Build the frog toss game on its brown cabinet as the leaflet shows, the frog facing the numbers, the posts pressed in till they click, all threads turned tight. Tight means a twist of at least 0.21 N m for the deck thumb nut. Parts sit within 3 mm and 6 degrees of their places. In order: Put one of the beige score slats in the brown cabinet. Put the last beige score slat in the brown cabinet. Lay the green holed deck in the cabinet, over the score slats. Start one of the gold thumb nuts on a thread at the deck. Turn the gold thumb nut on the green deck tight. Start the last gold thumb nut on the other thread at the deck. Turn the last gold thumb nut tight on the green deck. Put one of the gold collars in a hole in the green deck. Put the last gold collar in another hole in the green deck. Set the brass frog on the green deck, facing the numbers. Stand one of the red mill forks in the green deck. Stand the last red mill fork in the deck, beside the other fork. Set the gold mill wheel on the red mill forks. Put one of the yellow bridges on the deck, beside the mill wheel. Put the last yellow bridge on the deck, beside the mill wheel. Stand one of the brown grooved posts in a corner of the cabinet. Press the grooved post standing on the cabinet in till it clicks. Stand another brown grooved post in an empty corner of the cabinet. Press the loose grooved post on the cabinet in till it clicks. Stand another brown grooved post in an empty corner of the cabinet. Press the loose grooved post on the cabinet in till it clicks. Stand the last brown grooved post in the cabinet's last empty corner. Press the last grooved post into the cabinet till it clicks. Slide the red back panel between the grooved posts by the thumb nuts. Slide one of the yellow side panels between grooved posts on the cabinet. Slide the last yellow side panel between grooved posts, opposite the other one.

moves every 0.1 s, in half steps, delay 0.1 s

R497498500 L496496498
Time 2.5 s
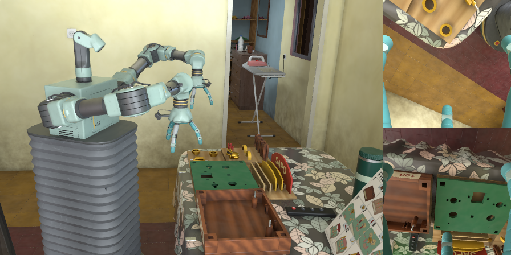C518 R489621576500600500533500594142t500418647i571541647m429541647e452564516 L507610699500600500468500405142t500582647i571459647m429459647e444547732

R497492500 L497490500
R497478500e503482503 L497478500e505480496
R496460498e501464502 L497460500e506464498
R496448498e501452502 L496448498e504450499
R496452498e501456502 L496452498e506454498
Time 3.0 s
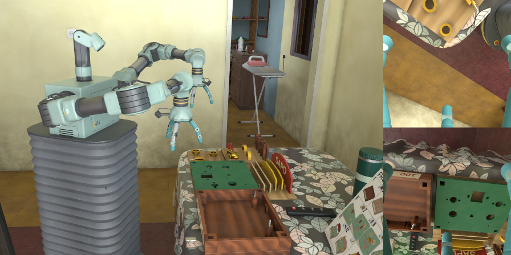C518 R489618576500600500533500594142t500418647i571541647m429541647e452562516 L507607699500600500468500405142t500582647i571459647m429459647e444545732

R496468498e503472503 L496468498e506468498
hold
R499496498
R499498498
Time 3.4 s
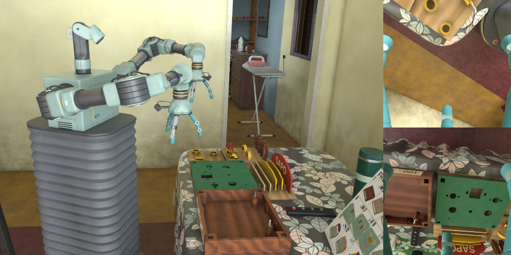C518 R488612576500600500533500594142t500418647i571541647m429541647e452555516 L507601699500600500468500405142t500582647i571459647m429459647e444539732

hold
hold
hold
B501500503
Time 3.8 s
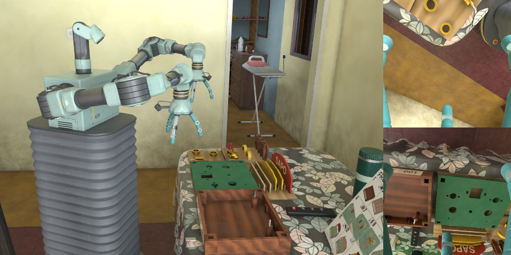C518 R489613576500600500533500594142t500418647i571541647m429541647e452556516 L507601699500600500468500405142t500582647i571459647m429459647e444539732

B502501509
L497496500 B504502519
B507503528
B509504538
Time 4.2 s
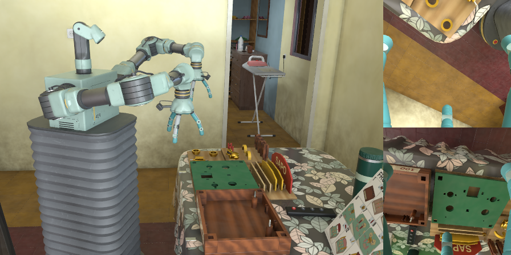C518 R491612580500600500529500596142t500418647i571541647m429541647e455556517 L504601703500600500471500404142t500582647i571459647m429459647e442539733

B511506546
B512507554
B514508561
B516508567
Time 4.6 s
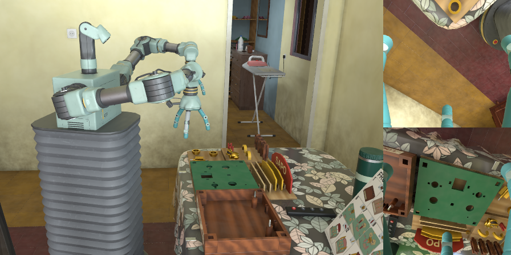C518 R499613596500600500516500599142t500418647i571541647m429541647e471556528 L496601720500600500484500401142t500582647i571459647m429459647e431539741

B517509573
B518509578
B519510582
B520511585
